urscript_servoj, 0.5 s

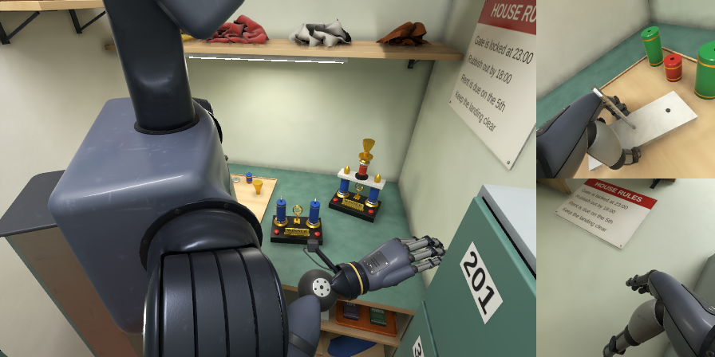R joints -11 13 -38 128 -70 -45 63, 469 -84 1138, 84 -2 -54, 54 -2 84, 96, tips 15 -12 123, 21 106 124, 4 106 125, -13 107 122, -28 104 102. L joints -16 22 56 69 -13 -66 96, 97 736 825, 12 16 -98, 77 -64 -1, 53, tips 15 -14 124, 23 -81 125, 6 -81 125, -10 -41 63, -21 -40 57. Torso joints 879. Base. Camera 78 -361 1602, 24 80 -55, 96 -29 -1
servoj([-0.1862, 0.2226, -0.6681, 2.2379, -1.2258, -0.7841, 1.1051]) # right
rq_move(0) # right
set_thumb([0.015, -0.012, 0.123]) # right
set_index([0.021, 0.106, 0.124]) # right
set_middle([0.004, 0.106, 0.125]) # right
set_ring([-0.013, 0.107, 0.122]) # right
set_little([-0.028, 0.104, 0.102]) # right
servoj([-0.2753, 0.3791, 0.9730, 1.2083, -0.2239, -1.1601, 1.6732]) # left
rq_move(115) # left
set_thumb([0.015, -0.014, 0.124]) # left
set_index([0.023, -0.081, 0.125]) # left
set_middle([0.006, -0.081, 0.125]) # left
set_ring([-0.010, -0.041, 0.063]) # left
set_little([-0.021, -0.040, 0.057]) # left
set_torso([0.879])
set_base([0.000, 0.000, 0.0000])

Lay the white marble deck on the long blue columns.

servoj([-0.1878, 0.2255, -0.6662, 2.2408, -1.2242, -0.7836, 1.1063]) # right
servoj([-0.3056, 0.3733, 0.9941, 1.3124, -0.1894, -1.2389, 1.6376]) # left
rq_move(155) # left
set_thumb([0.017, -0.044, 0.117]) # left
set_index([0.022, -0.065, 0.123]) # left
set_middle([0.006, -0.064, 0.122]) # left
set_ring([-0.010, -0.041, 0.059]) # left
set_little([-0.021, -0.040, 0.053]) # left
